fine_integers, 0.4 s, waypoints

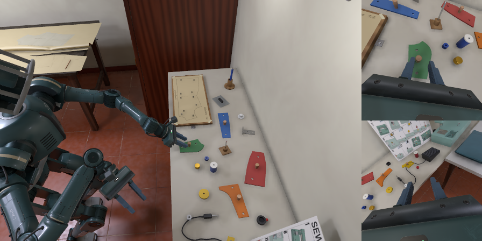R 511 -373 231, 60 -54 -59, -66 -75 1, 44. L 703 12 49, 73 -2 -68, -2 -100 0, 35. Base. Camera 660 -731 979, 3 69 -72, 99 -9 -5
51103,-37257,23069,23785,-8930,12015,4436,70344,1213,4879,28735,-372,12535,3472,0,0,0

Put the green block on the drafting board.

51104,-37253,23063,23789,-8924,12015,4436,72188,1675,1969,28748,-293,12550,3436,-1,-1,0
